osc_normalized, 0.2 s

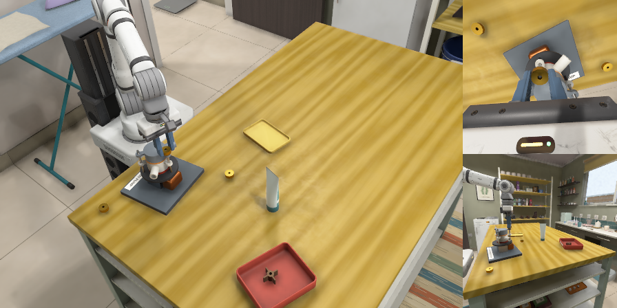R 464 -199 171, 0 -1 -100, -22 -98 1, 26. Camera 1236 -738 1025, -49 52 -70, 77 63 -7

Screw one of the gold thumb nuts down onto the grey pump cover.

[-0.002, 0.002, -0.002, 0.000, 0.000, 0.000, 0.32]
